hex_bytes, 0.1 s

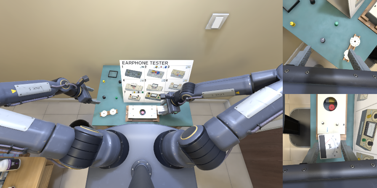R 132 686 246, -37 93 -3, -9 0 100, 53. L -286 659 322, 35 91 23, 54 0 -84, 91. Base. Head 0 63. Camera 1563, 0 89 45, 100 0 0

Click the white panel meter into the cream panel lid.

9168138427EC8068379C68008008008008008002C9800800800800800
